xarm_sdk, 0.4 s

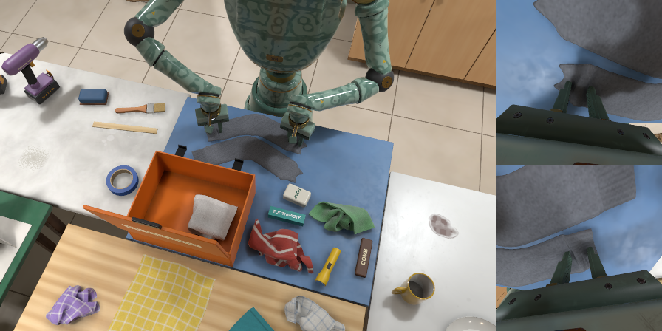R 361 -171 15, 0 0 -100, 42 -91 0, 30. L 334 127 14, 1 0 -100, -25 -97 0, 30. Base. Camera 1177 200 1368, -46 -14 -88, -25 97 -2
right.set_servo_cartesian([360.8, -170.8, 14.6, -180.0, 0.2, 25.0])
right.set_gripper_position(233)
left.set_servo_cartesian([333.6, 127.5, 14.4, 179.9, -0.4, -14.6])
left.set_gripper_position(232)
base.move(0.0, 0.0, 0.0)

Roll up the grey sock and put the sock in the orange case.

right.set_servo_cartesian([357.3, -164.8, 13.2, -180.0, 0.2, 25.0])
right.set_gripper_position(141)
left.set_servo_cartesian([332.3, 121.2, 13.1, 179.9, 0.0, -14.7])
left.set_gripper_position(139)
base.move(-0.1, -0.1, 0.0)
